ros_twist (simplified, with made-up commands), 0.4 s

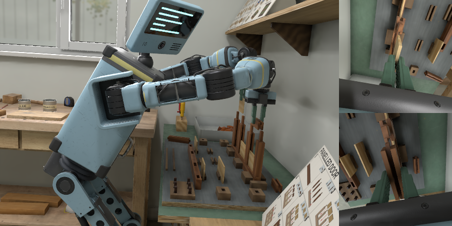R 590 -86 262, 0 0 -100, 100 1 0, 21. L 589 193 316, 0 0 -100, -100 -1 0, 5. Base. Camera 226 -1318 504, 1 98 -18, 100 0 6

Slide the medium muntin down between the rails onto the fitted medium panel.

right_twist: {linear: {x: 0.000, y: 0.000, z: 0.000}, angular: {x: 0.00, y: 0.00, z: 0.00}}
right_gripper: {position: 0.000}
left_twist: {linear: {x: 0.000, y: -0.001, z: -0.080}, angular: {x: 0.01, y: 0.02, z: 0.00}}
left_gripper: {position: 0.000}
cmd_vel: {linear: {x: 0.000, y: 0.000}, angular: {z: 0.000}}
